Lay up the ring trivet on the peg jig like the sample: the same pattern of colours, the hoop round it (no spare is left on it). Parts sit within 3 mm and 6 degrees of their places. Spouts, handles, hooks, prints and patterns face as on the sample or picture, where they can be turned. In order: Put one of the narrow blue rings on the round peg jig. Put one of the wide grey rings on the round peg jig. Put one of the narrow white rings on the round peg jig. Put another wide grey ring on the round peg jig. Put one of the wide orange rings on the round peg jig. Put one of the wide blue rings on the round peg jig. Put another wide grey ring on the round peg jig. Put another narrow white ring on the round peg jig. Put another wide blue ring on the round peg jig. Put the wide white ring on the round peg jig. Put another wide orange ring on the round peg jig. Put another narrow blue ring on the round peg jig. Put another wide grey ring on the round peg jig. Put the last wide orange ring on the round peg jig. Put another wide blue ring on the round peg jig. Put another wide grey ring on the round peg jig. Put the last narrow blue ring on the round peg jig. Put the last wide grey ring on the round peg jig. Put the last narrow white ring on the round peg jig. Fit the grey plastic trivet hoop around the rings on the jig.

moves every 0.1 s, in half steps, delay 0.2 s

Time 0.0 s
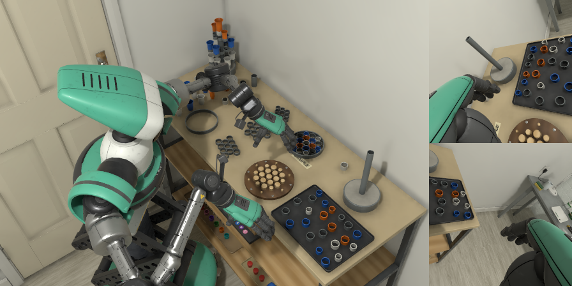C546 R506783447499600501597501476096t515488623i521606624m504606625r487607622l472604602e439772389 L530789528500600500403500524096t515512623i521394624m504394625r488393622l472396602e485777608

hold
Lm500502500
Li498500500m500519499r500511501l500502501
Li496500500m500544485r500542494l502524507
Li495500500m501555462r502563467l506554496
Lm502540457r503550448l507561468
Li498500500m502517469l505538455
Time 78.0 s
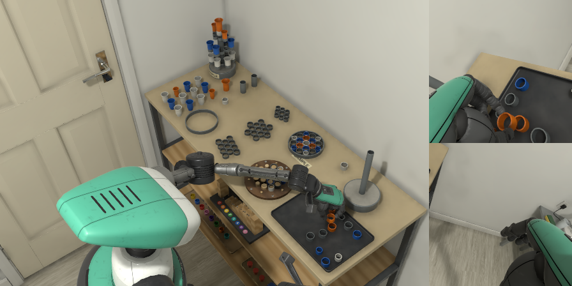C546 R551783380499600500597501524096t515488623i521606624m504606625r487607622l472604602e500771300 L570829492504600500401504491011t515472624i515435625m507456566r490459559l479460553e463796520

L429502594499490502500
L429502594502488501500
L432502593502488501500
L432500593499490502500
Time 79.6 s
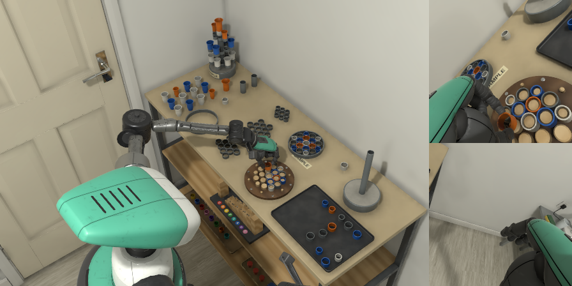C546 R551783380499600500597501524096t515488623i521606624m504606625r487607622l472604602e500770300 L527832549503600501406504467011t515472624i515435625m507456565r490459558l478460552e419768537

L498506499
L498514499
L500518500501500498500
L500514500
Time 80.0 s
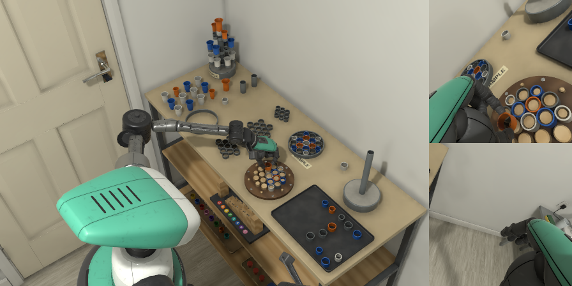C546 R551783380499600500597501524096t515488623i521606624m504606625r487607622l472604602e500770300 L526833549503600501406504467011t515472624i515435625m507456565r490459558l478460552e419768537

L500510500
L500506500
hold
hold
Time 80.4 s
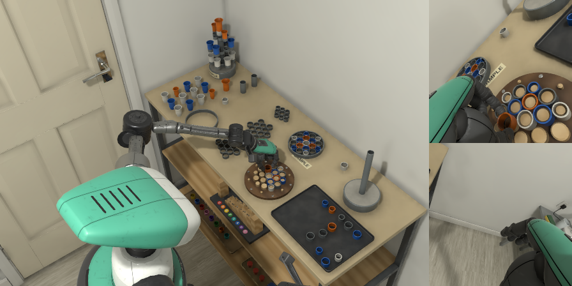C546 R551783380499600500597501524096t515488623i521606624m504606625r487607622l472604602e500770300 L526836549504600501406504467011t515472624i515435625m507456565r490459558l478460552e419769537

hold
L500500500t500496499i501504499
L500502500t499500500i500501500
Lt500501500i500499500
Lt500502500i500498500
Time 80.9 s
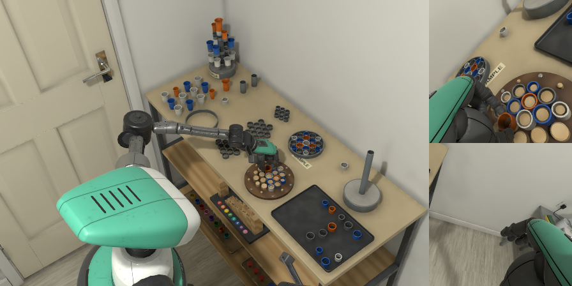C546 R551783380499600500597501524096t515488623i521606624m504606625r487607622l472604602e500770300 L526836549504600501406504467012t515473624i515435626m507456565r490459558l478460552e419769537

Li500498500
Lt501503500i500497500
L500492500t500504500i500495500m500500504r500500502l500500502
L502486496t500503500m500500506r500500504l500501503
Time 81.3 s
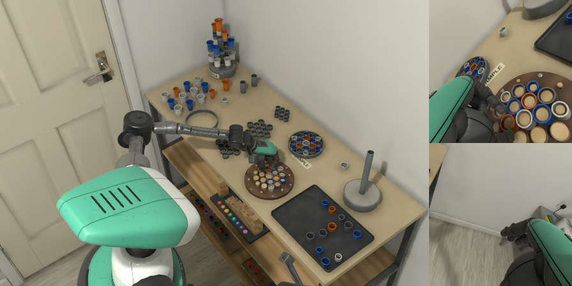C546 R551783380499600500597501524096t515488623i521606624m504606625r487607622l472604602e500770300 L526837549504600501406504467016t515475624i515432626m507456565r490459558l478460552e419769537

L512478488m500500506r500501503
L528474476m500500505r500500502l501502503
L552480459r500500502l501501503
L570490443m500500502r500500502e562568492
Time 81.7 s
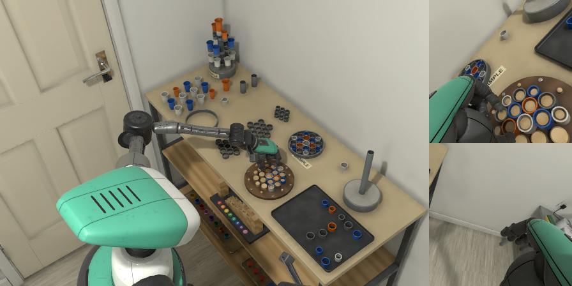C546 R551783380499600500597501524096t515488623i521606624m504606625r487607622l472604602e500770300 L529833547504600501406505467021t515478624i515428626m507457572r490459561l478461556e420771537

L583496432r500500502e581572484
L587496427502500501500r500500502l500500502
L589498423r500500502
L588498425m500500501r500500502
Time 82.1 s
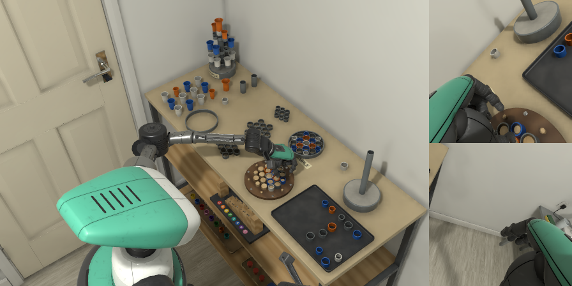C546 R551783380499600500597501524096t515488623i521606624m504606625r487607622l472604602e500770300 L545832534504600501406504466021t515478624i515428626m507457574r490459564l479461558e435785534

L590498426
L587502427
L579510434
L564518447
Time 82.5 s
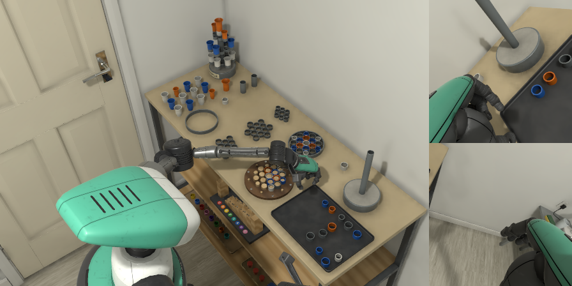C546 R551783380499600500597501524096t515488623i521606624m504606625r487607622l472604602e500770300 L563832519503600501406503466021t515478624i515428626m507457574r490459566l478462559e455794525

L541524467
L520524483
L507516495
hold
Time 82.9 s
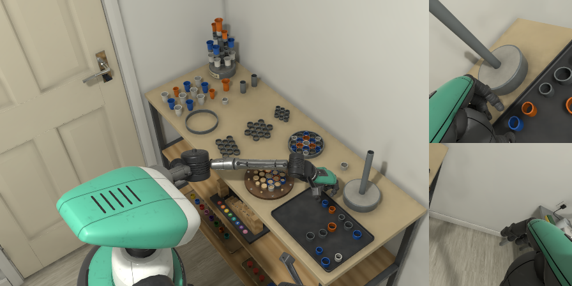C546 R551783379499600500597501524096t515488623i521606624m504606625r487607622l472604602e500770300 L573836511503600501406503466021t515478624i515428626m507457574r490459566l478461559e465797518

hold
L498498499500502500500
hold
hold
L500512500t500498500i500503500
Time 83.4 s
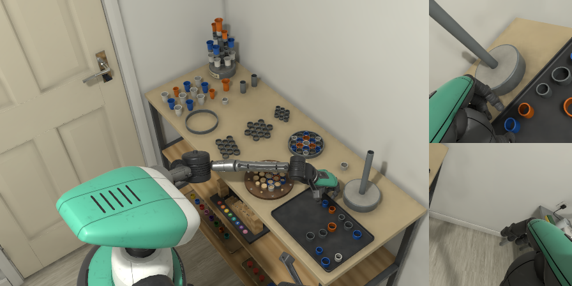C546 R551783379499600500597501524096t515488623i521606624m504606625r487607622l472604602e500770300 L573837511503600501406503467021t515478624i515428626m507457574r490459566l478461559e465797517

L500524500t500495500i500505500
L498524499i500505500
L498514499t500496500i500506500
L500508500t500496500i500506500
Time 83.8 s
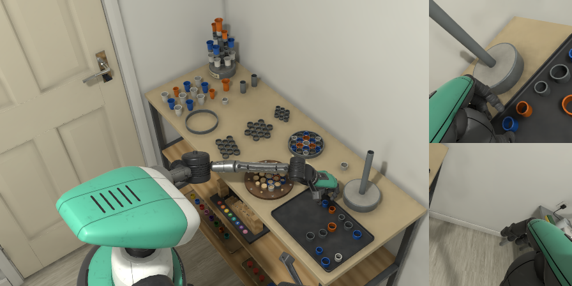C546 R551783379499600500597501524096t515488623i521606624m504606625r487607622l472604602e500770300 L573840511503600501406503467016t515475624i516432626m507457574r490459566l478461559e465798517

Lt500496500i500506500
Lt500496500i500506500
Lt500499500i500503499
Lt500495499i501506498m500500498r500500499l501499499
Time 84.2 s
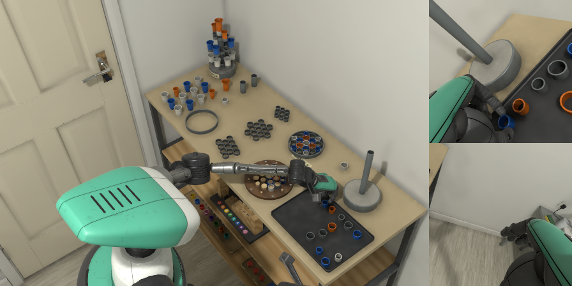C546 R551783379499600500597501524096t515488623i521606624m504606625r487607622l472604602e500770300 L573842511503600501406503467009t515471624i515438626m507457574r490459566l478461559e465799517

L497496501t500493498i501507497m500500497r500500497l501500497
L497488501t500491498i501508498m500500497l501500497
L498476499m500500497r500500497l501500497e502488510
L497462501t501492498m500500497r500500497l501500497
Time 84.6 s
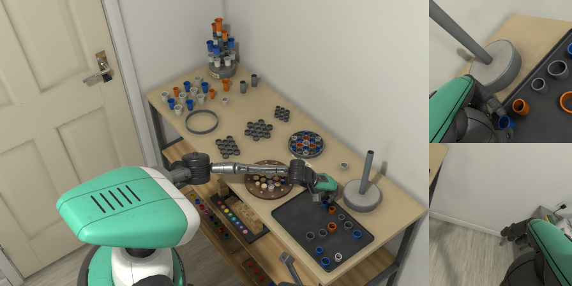C546 R551783380499600500597501524096t515488623i521606624m504606625r487607622l472604602e500770300 L573841511503600501406503467008t515471624i516439625m507457572r490459564l479461558e464798517

L492454507m500500497
L472452529m500500497r500500497l500499498
L449462549
L432478567m500500497r500499498l500499499
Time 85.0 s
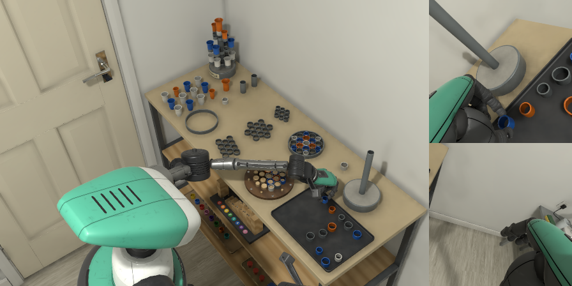C546 R551783379499600500597501524096t515488623i521606624m504606625r487607622l472604602e500771301 L572834512503600501406504467008t515470624i515439626m507456569r490460560l479461554e463795520

L424492572
L421500575
L422500573m500499498r500499499l500499499
L422500573
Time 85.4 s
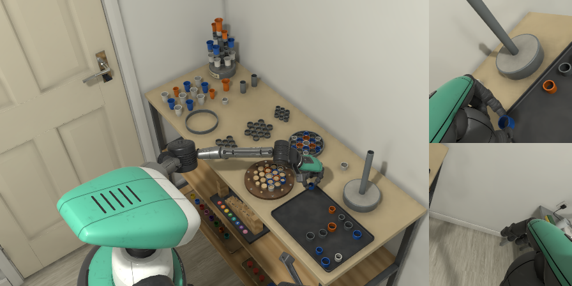C546 R551783380499600500597501524096t515488623i521606624m504606625r487607622l472604602e500771301 L558830525504600502406504467008t515470624i515439626m507456566r490459558l479460553e447791529

L421500575
L421502575499498502500
L424502574
L432504567
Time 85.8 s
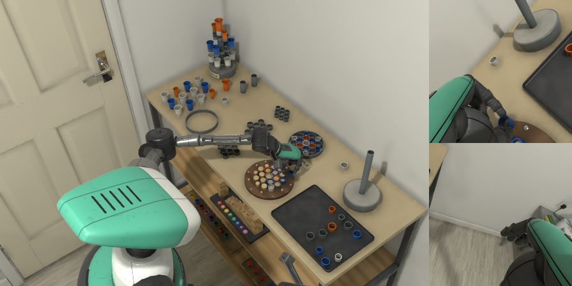C546 R551783380499600500597501524096t515488623i521606624m504606625r487607622l472604602e500771300 L542830540504600502406504467008t515470624i515439626m507455564r490458558l479459552e430781535

L440508558
L458510540
L472512524
L488510512
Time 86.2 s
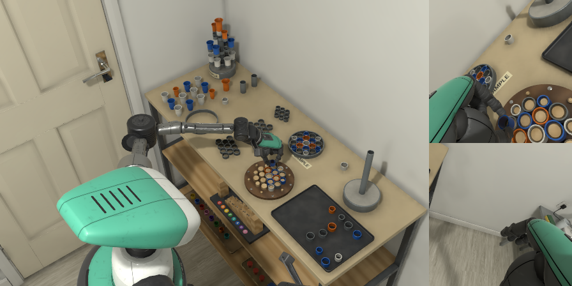C546 R551783380499600500597501524096t515488623i521606624m504606625r487607622l472604602e500771300 L528831553503600502406504467008t515470624i515439626m507455564r490458558l479459552e420770537

hold
L500500500
hold
hold
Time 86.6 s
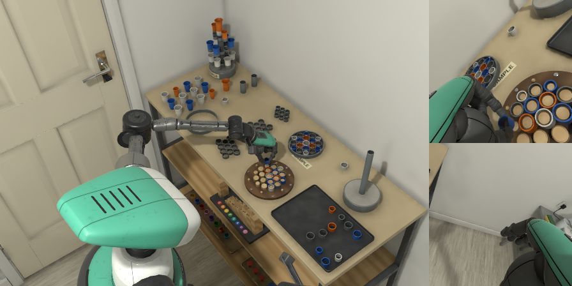C546 R551783380499600500597501524096t515488623i521606624m504606625r487607622l472604602e500771301 L526832555503600502406504467008t515470624i515439626m507455564r490458558l479459552e419768537

L500508500
L501516498
L501520498
L501514498
L500510500
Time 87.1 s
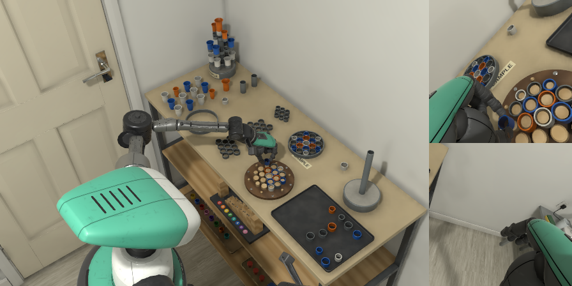C546 R551783380499600500597501524096t515488623i521606624m504606625r487607622l472604602e500771301 L526834555503600502406503467008t515470624i515439626m507455564r490458558l479459552e419770537

L500506500
hold
hold
hold
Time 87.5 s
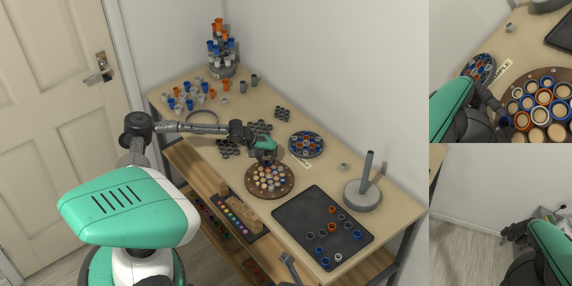C546 R551783380499600500597501524096t515488623i521606624m504606625r487607622l472604602e500771301 L526836555503600502406503467008t515470624i515439626m507455564r490458558l479459552e420770537

L500500500t501496499i501504499
L500502500t500499500i500501500
Lt500501500i500499500
L498502499t500502500i500498500
Lt500502500i500498500
L500498500t500503500i499497500
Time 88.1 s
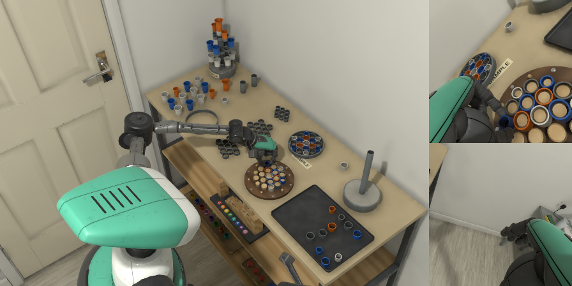C546 R551783380499600500597501524096t515488623i521606624m504606625r487607622l472604602e500771301 L526837555503600502406503467010t515472625i515438626m507455564r490458558l479459552e420770537

L500492500t500507500i499489500m500500502r500500502l500501502
L502484496t500509500i500487499m500499504l500501504
L507478486500506500500t500506500i500491500m499500505r500503504l500501503
L516474468500512500500i500497500m499500506r500503504
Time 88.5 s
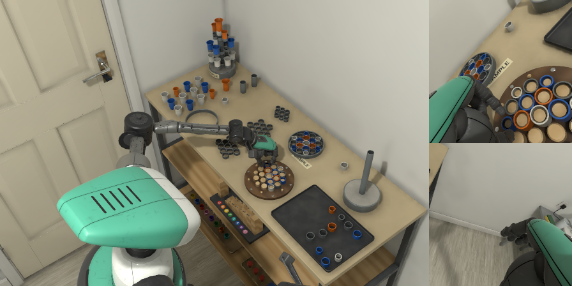C546 R551783380499600500597501524096t515488623i521606624m504606625r487607622l472604602e500771301 L526836555503600502406503467019t515477625i515431626m507455565r490458559l478460553e419770537

L531480442500518500500m500501505l500500502
L544488419498522499500m500501504r500500502e528534498
L552496403500524500500m500501503r500500502
L555496398500526500500l500500502
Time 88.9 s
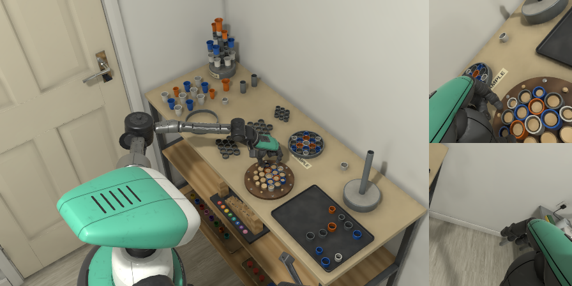C546 R551783380499600500597501524096t515488623i521606624m504606625r487607622l472604602e500771301 L531832546503600501403503476027t515482625i515425626m506456572r490461563l478460556e423774537

L556500396500526500500r500499502
L555498398501524498500l501501502
L555498398501524498500
L555498398500524500500
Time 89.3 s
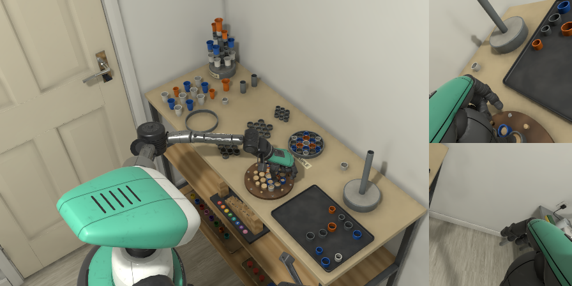C546 R551783380499600500597501524096t515488623i521606624m504606625r487607622l472604602e500770301 L542832526503600500400503493026t515482625i515425626m506457574r490460565l478460559e434785534

L555498398498524499500
L555498398498524499500
L553500397500524500500e574524463
L554502400500524500500e573518460
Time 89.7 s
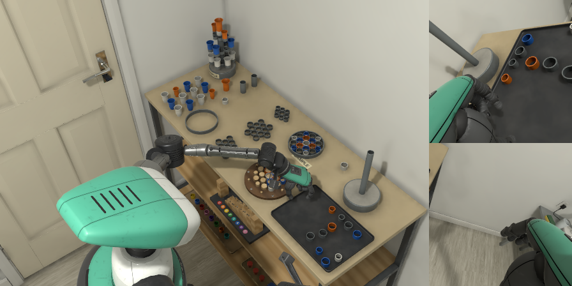C546 R551783380499600500597501524096t515488623i521606624m504606625r487607622l472604602e500770301 L553832505504600499401504510026t515482625i515425626m506457574r490460566l479461560e449794528

L547508409501524498500
L540516424501524498500
L527522451499518497500
L512524475498514499500
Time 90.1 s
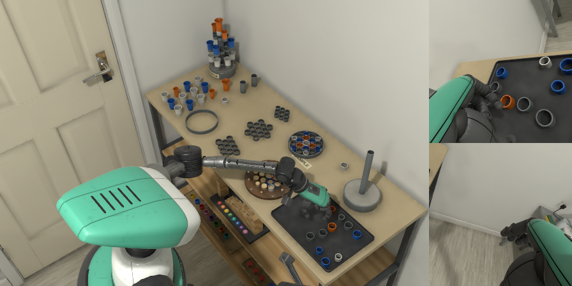C546 R551783379499600500597501524096t515488623i521606624m504606625r487607622l472604602e500770301 L564833485503600499404503527026t515482625i515425626m506457574r490460566l479461560e462797519

L504518493
hold
hold
hold
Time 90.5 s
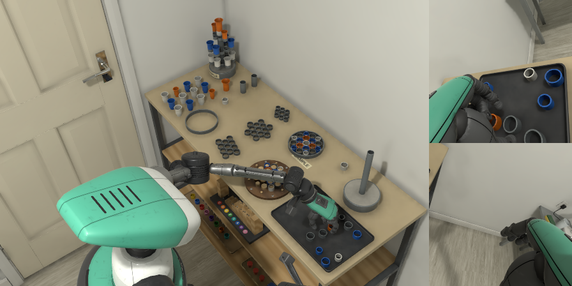C546 R551783380499600500597501524096t515488623i521606624m504606625r487607622l472604602e500770300 L567837480503600499407504535026t515482625i515425626m506457574r490460566l479461560e464799517

L500512500t500497500i500504500
L499524502t500494500i500507500
L499524502
L500514500t500495500i500507500
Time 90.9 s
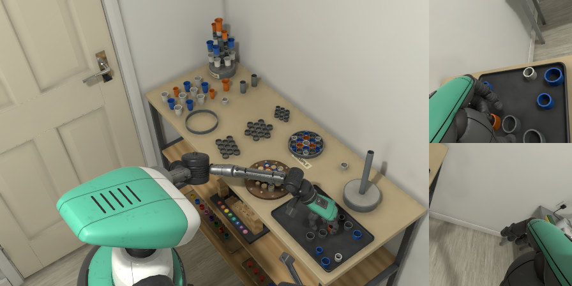C546 R551783379499600500597501524096t515488623i521606624m504606625r487607622l472604602e500770300 L567840480503600499406504535022t515479625i515428626m506457574r490460566l479461560e464800517

Lt500495500i500507500
Lt500495500i500507500
L500500500t500498500
Lt501496499i501506498m500500499
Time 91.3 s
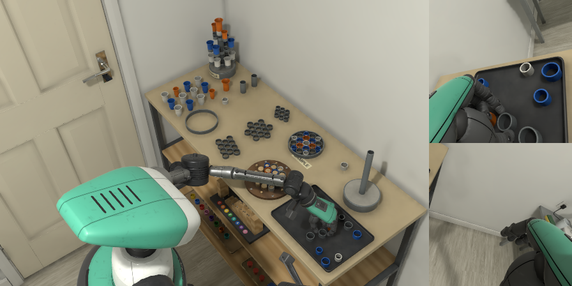C546 R551783379499600500597501524096t515488623i521606624m504606625r487607622l472604602e500770300 L567842480503600499406504535013t515474625i515435626m506457574r490460566l479461560e464800517

Lt501492498i502509497m500500497r500500497l500500497
L500498500
L500488500t501490498i501508498m500500497r500500497l501500497
L498474499m500500497r500500497l501499497
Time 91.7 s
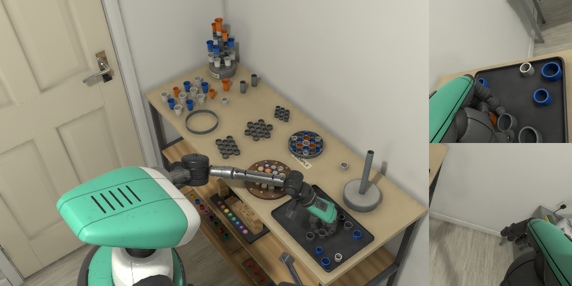C546 R551783380499600500597501524096t515488623i521606624m504606625r487607622l472604602e500770300 L567842480503600499406504535013t515474625i516437625m506456572r491460564l479461557e464800517

L496460503500494500500m500500497
L490452511500486500500m500500497r500500497l500500498
L472454535500480500500m500500497l500500498
L449466558500474500500
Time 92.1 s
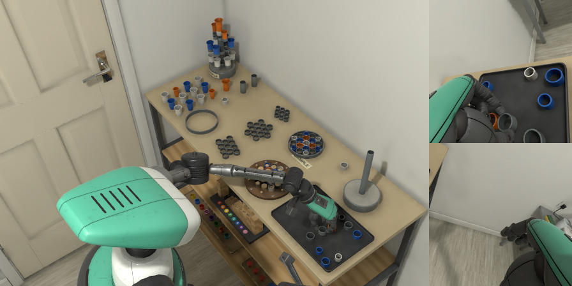C546 R551783379499600500597501524096t515488623i521606624m504606625r487607622l472604602e500770300 L566835481504600499405504531012t515474625i515436626m506456568r491460560l479460554e463798518

L434482575500472500500m500500497r499499498l500499499
L428494583499472502500
L426500586499474502500e413462546
L425500584499474502500
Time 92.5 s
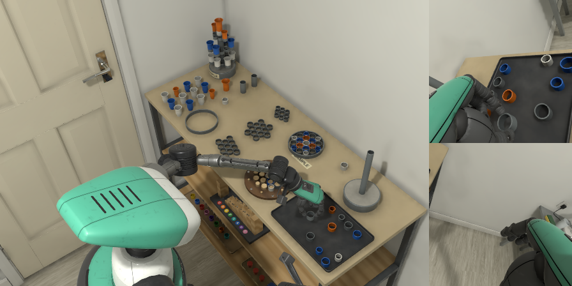C546 R551783380499600500597501524096t515488623i521606624m504606625r487607622l472604602e500770300 L554830495504600499401504512012t515474625i515436626m506456565r490459558l479460553e449795527

L425500584502472501500m500499500r500498499l500499499
L425502584499472502500
L427502585499472502500
L427502585499472502500
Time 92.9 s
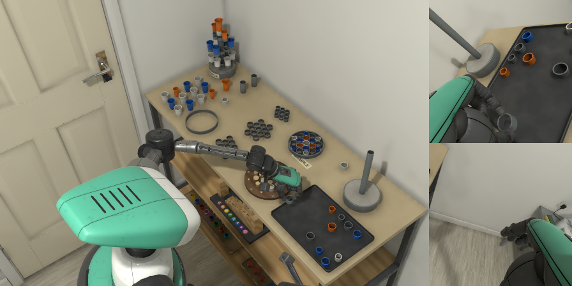C546 R551783380499600500597501524096t515488623i521606624m504606625r487607622l472604602e500770300 L538830512504600500400504493013t515474625i515436626m507456564r490458557l478459552e431783535

L433504576500472500500
L444506564500474500500
L460510545501478503500
L475514528501484503500
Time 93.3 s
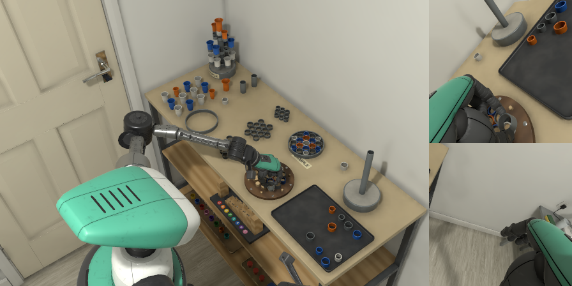C546 R551783380499600500597501524096t515488623i521606624m504606625r487607622l472604602e500770300 L525830528504600501404504474013t515474625i515436626m507455564r490458557l478458552e418766537

L489510513
hold
hold
L500506500
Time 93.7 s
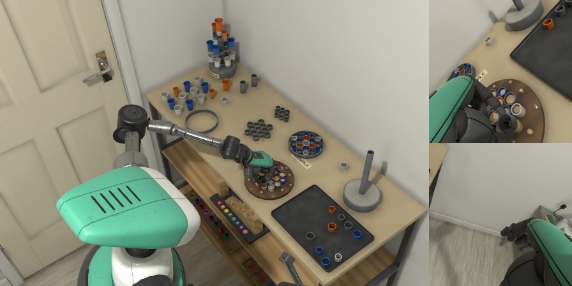C546 R551783380499600500597501524096t515488623i521606624m504606625r487607622l472604602e500770300 L522832531503600501406503467013t515474625i515436626m507455564r490458557l478458552e416762537

L502514501
L502518501
L502516501
L500510500
L498506499
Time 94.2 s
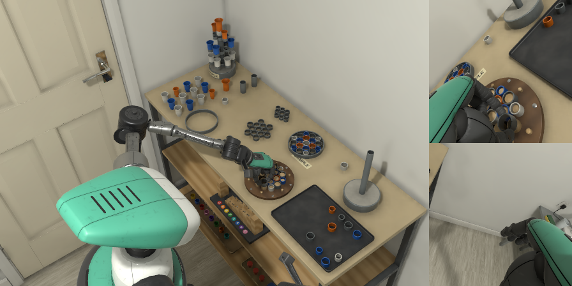C546 R551783380499600500597501524096t515488623i521606624m504606625r487607622l472604602e500770300 L522835532503600501406503467013t515474625i515436626m507455564r490458557l478458552e417764537

hold
hold
hold
L500502500t500495499i500504499
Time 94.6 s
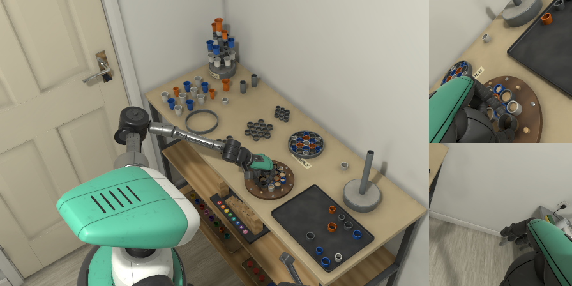C546 R551783380499600500597501524096t515488623i521606624m504606625r487607622l472604602e500770300 L522836531503600501406503467013t515474625i515436626m507455564r490458557l478458552e417765537

Lt500499500i500501500
L500502500t500501500i500499500
Lt500502500i500499500
Lt500502500i500498500
L500498500t500503500i500497500
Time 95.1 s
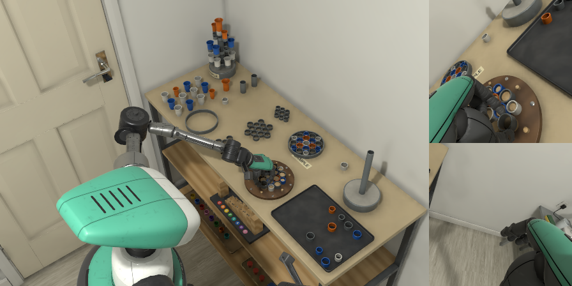C546 R551783380499600500597501524096t515488623i521606624m504606625r487607622l472604602e500770300 L522837531503600501406503467015t515475625i515435626m507455564r490458557l478458552e417765537

L500492500t500507500i500491500m500500502r500502502l500501501
L501486498t500505500r500501504l500500503
L512478490m500501507l500501504
L524474478m500501507r500500502
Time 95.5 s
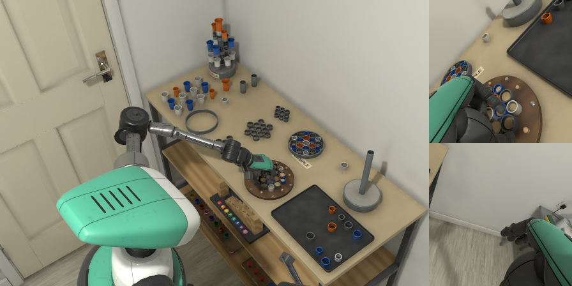C546 R551783380499600500597501524096t515488623i521606624m504606625r487607622l472604602e500770300 L522836531503600501406503467023t515480625i515429626m507455566r490459558l478459552e417764537

L547480459r500500502
L569488442m500500503r500500502l501502503
L580494432r500500502e581602484
L585496428r500500502l501501503
